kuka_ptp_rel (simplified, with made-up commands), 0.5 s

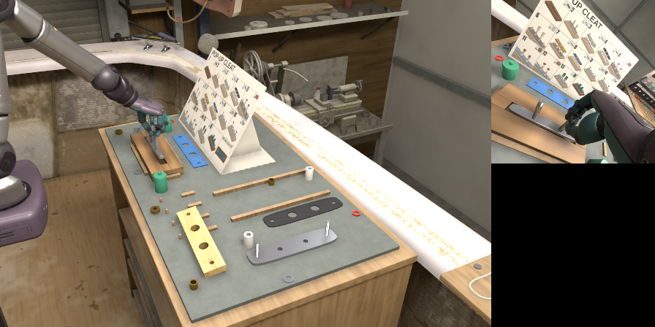R joints -50 21 -20 115 -54 19 84, 497 206 121, 5 0 -100, 100 -6 5, 3, tips 15 37 124, 25 56 126, 7 53 125, -10 43 56, -22 42 51. Torso joints 705. Base. Camera 217 -1088 792, 36 78 -52, 91 -41 0

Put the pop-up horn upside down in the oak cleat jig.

PTP_REL {A1 -0.50, A2 1.75, A3 -1.79, A4 1.41, A5 -5.33, A6 -2.92, A7 5.75}
GRIP(0.0)
